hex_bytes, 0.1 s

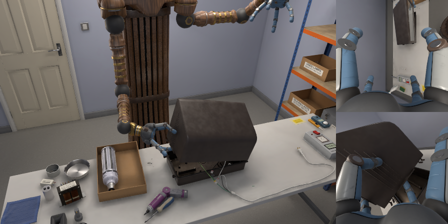R 31 946 1145, 97 14 -20, -15 99 -5, 94, tips 0 -50 178, 142 0 161, 0 64 181, -143 0 161. L 594 390 1551, -32 69 -64, -82 13 55, 195, tips 0 110 179, 110 0 179, 0 -110 179, -110 0 179. Camera 1197, 0 55 83, 100 -1 0

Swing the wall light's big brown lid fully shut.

80F8537ED82C80681F8748007DC7FE7F680080D7FA8017F3800800800800800800800800800000800800800800800800800800800800800800
